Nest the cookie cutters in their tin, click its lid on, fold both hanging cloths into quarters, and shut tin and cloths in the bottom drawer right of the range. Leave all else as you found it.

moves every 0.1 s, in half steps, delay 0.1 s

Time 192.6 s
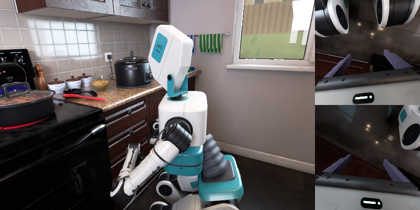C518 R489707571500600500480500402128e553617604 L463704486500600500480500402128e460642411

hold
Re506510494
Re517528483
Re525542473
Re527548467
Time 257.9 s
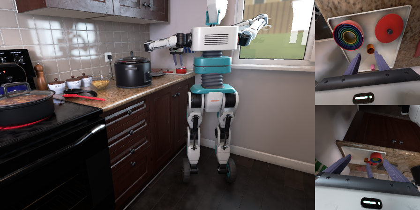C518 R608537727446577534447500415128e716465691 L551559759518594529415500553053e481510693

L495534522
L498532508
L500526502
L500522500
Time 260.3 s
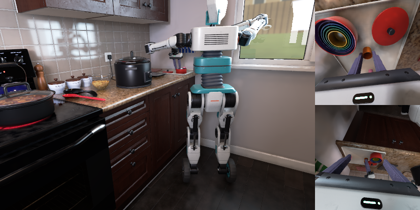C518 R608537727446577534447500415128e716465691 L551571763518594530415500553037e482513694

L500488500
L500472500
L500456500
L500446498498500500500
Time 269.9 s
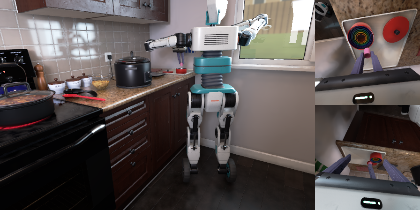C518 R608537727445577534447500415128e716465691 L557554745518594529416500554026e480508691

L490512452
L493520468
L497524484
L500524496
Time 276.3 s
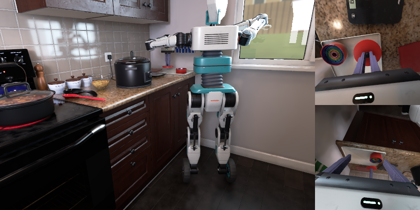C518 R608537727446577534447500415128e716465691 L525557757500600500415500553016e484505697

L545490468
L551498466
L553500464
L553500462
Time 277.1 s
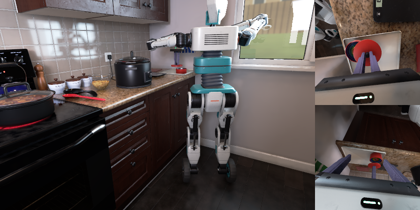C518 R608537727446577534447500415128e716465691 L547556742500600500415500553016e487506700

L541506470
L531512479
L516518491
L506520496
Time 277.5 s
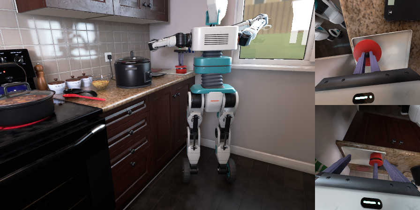C518 R608537727446577534447500415128e716465691 L555558737500600500415500553016e490508704

L500512498
hold
L500500502
hold
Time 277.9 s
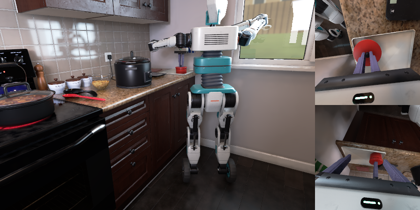C518 R608537727446577534447500415128e716465691 L555560736500600500415500553016e490509703

L500502500
L502508500
L502516502
L502518502
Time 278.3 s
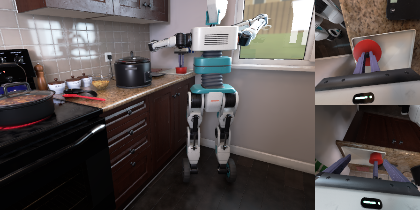C518 R608537727446577534447500415128e716465691 L556561736500600500415500553016e490510703

L500516500
L500514500
L500518500
L500522500
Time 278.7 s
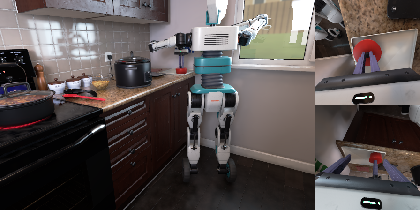C518 R608537726446577534447500415128e716465691 L556564737500600500415500553016e490511703

L500522500
L500524500
L500526500
hold
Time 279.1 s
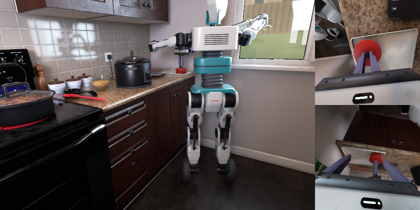C518 R608537726446577534447500415128e716465691 L556564737500600500415500553016e490511703

L500528500
hold
hold
L500526500
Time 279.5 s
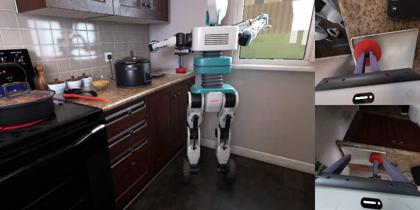C518 R608537726446577534447500415128e716465691 L556564737500600500415500553016e490511703

hold
L500528500
hold
hold
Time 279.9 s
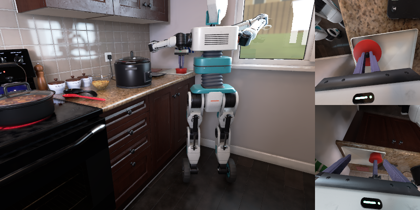C518 R608537726445577534447500415128e716465691 L556564737500600500415500553016e490511703

hold
hold
L500508502
L500512500
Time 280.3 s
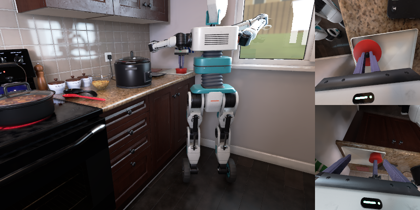C518 R608537726446577534447500415128e716465691 L556564737500600500415500553016e490511703

L500508500
L500500500
L500494500
L500488500
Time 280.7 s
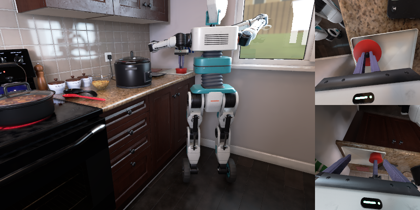C518 R608537727446577534447500415128e716465691 L556563737500600500415500553016e490511703

hold
hold
L500498500
hold
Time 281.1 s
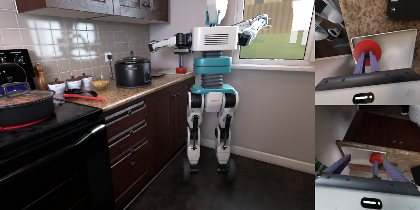C518 R608537727446577534447500415128e716465691 L556562737500600500415500553016e490510703

hold
L494496504
L486494509
L477492513
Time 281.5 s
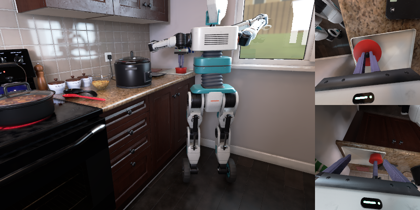C518 R608537727446577534447500415128e716465691 L555562737500600500415500553016e490510703

L473492517
L469494523
L465498525
L465498525
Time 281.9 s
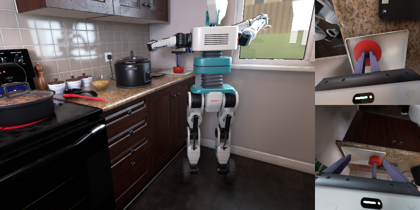C518 R608537727446577534447500415128e716465691 L547560742500600499415501553016e487509700

L465500525
L469502521
L475504517
L483506513
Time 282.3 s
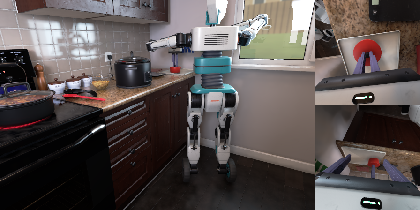C518 R608537727446577534447500415128e716465691 L541561747500600499415501553016e486509699

L488508508
L494506502
L498504500
L502504500
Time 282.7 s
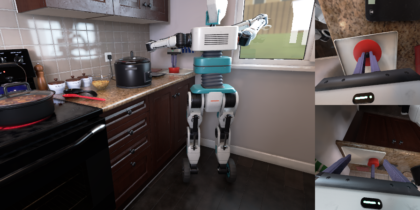C518 R608537727446577534447500415128e716465691 L539563748500600500415500553016e485509698

L502504500
hold
L500500500
hold
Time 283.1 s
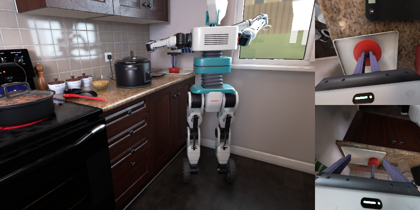C518 R608537727446577534447500415128e716465691 L539563748500600500415500553016e485510698

hold
L500500500500500500533
hold
hold
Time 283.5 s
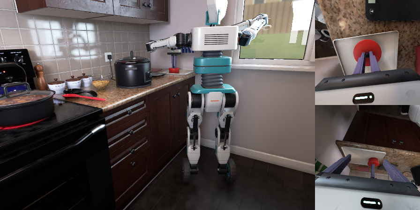C518 R608537727446577534447500415128e716465691 L539564748500600500415500553031e485510698

hold
hold
hold
hold
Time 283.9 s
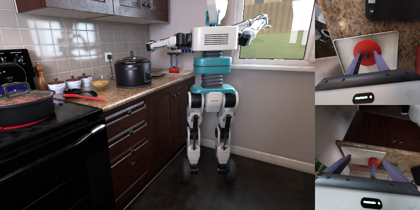C518 R608537727446577534447500415128e716465691 L539563748500600500415500553049e485510698

hold
R500500500500500500460 L500482500
R500500500500500500460 L500462500
R500500500500500500460 L504450500504502498500
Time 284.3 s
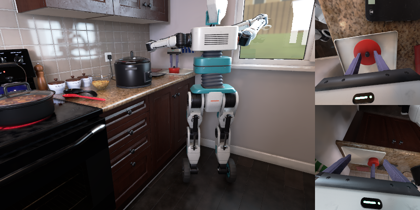C518 R608537727446577534447500415128e716465691 L539561748500600500415500553049e485509698

L510448504508506498500
L516454507512510496500
L522464509516516495500
L526474511522518495500
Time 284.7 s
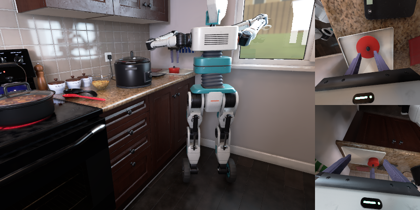C518 R608537727446577534447500415128e716465691 L542550749503600507419498558049e485506699

R500500500500500500460 L530480513524520495500
R500500500500500500460 L530482513524522493500
R500500500500500500468 L530482513524520493500e485494481
L530482513524520493500
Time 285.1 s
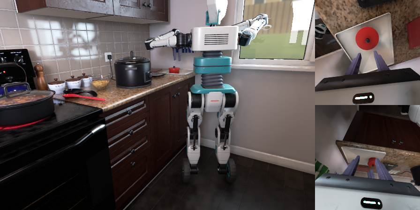C518 R608537727446577534447500415050e716465691 L549545752511596527430488570049e482505695

L532482513524522493500
L532482511524522493500
L532480511524520493500
L532480511524520493500
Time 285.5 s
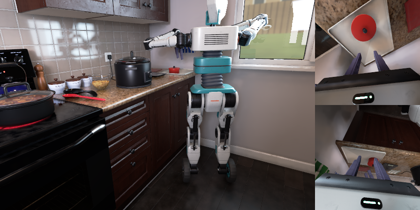C518 R608537727445577534447500415050e716465691 L555541755520589540440479577049e481505693

L532480511524522493500
L530482513526520495500
L530484511526518495500
L528488511528518497500
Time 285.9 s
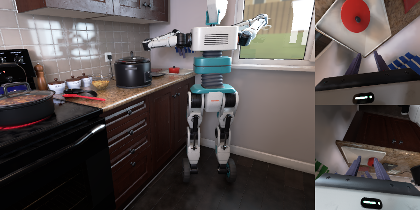C518 R608537727446577534447500415050e716465691 L563537758532578554452464580049e478506688

L526490513530516499500
L526492513530512501500
L526494511530510503500
L526494511530512503500
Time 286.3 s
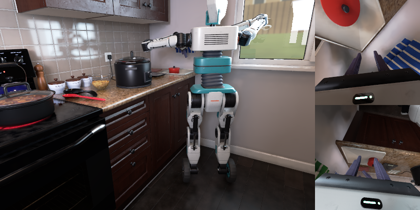C518 R608537727446577534447500415050e716465691 L569535760537564567461445574049e477509686

L524494511532512503500
L524494511532512503500
L526494511532512503500
L526494511532510503500
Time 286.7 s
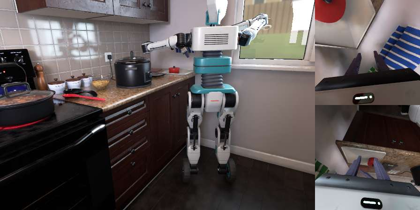C518 R608537727446577534447500415050e716465691 L573533763542550576468429563049e476512684

L526494509530510503500
L526492509530512503500
L524492509530512503500
L522494507528510503500
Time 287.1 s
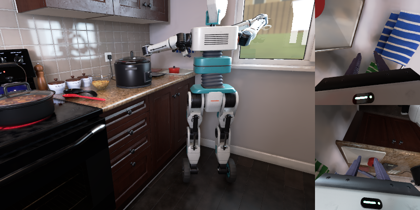C518 R608537727446577534447500415050e716465691 L580532765549530582476414545049e477518683

L520494505524508503500
L514496505518506501500
L510496502514504501500
hold
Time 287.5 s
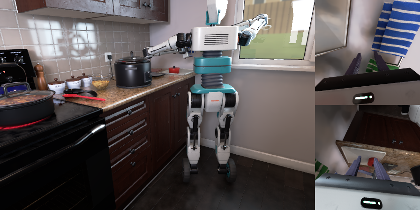C518 R608537727446577534447500415050e716465691 L583531766552519583479408534049e478522682

Le498494502
L500500502
hold
hold
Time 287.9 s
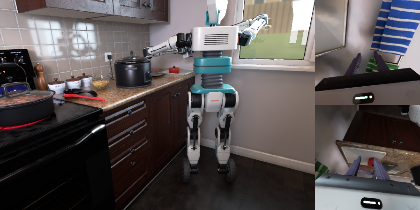C518 R608537727446577534447500415050e716465691 L584531766552518583479408532049e478522683

hold
hold
B499500500
B497500500
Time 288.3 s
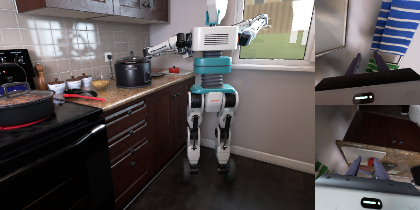C518 R608537727446577534447500415050e716465691 L584531766552518583479408533049e478522682

B495500500
B494500500
B493500500
B493500500
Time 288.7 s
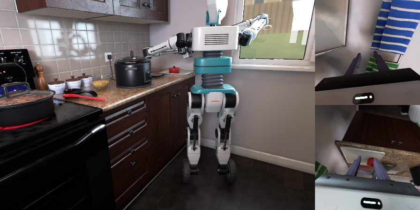C518 R608537724446577534447500415050e716465689 L584531763552518583479408533049e478522680

B492500500
B491500500
B490500500
B490500500
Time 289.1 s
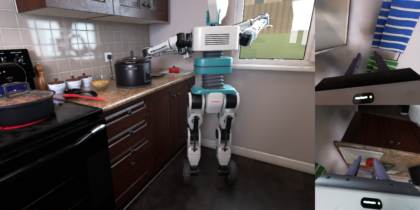C518 R608537721446577534447500415050e716465686 L583531760552518583479408533049e478522677

B490500500
B490500500
B490500500
B491500500
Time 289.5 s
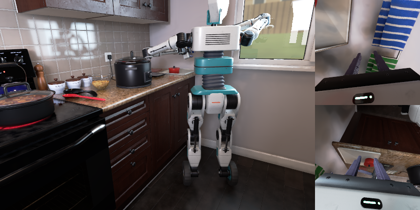C518 R608537715446577534447500415050e716465680 L583531755552518583479408533049e478522671

B492500500
B493500500
B494500500
B496500500
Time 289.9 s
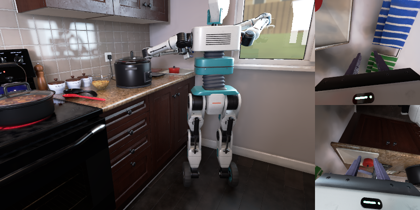C518 R608537713446577534447500415050e716465678 L583531752552518583479408533049e478522669

B497500500
hold
hold
hold
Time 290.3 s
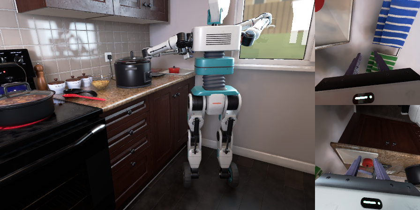C518 R607537711446577534447500415050e716465676 L583531751552518583479408532049e478522667

B499500500
B498500500
B497500500
hold
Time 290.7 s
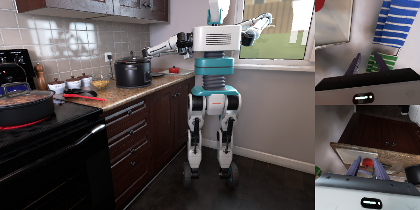C518 R607537711446577534447500415050e716465675 L583531750552518583479408533049e478522667

B497500500
B497500500
B496500500
B496500500
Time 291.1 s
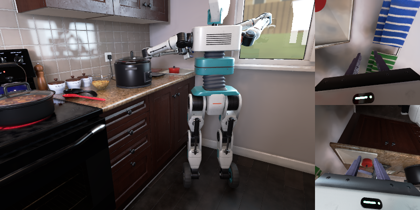C518 R607537710446577534447500415050e716465675 L583531749552518583479408533049e478522666

B496500500
B496500500
B495500500
B495500500
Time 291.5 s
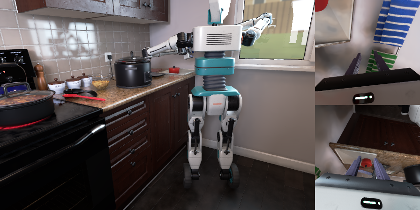C518 R607537707446577534447500415050e715465672 L583531747552518583479408533049e478522663

B495500500
B495500500
B495500500
B495500500
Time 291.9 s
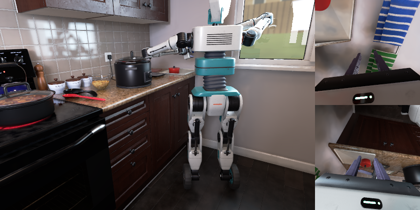C518 R607537705446577534447500415050e715465670 L583531744552518583479408533049e477522661

B494500500
B494500500
B495500501
B496500501
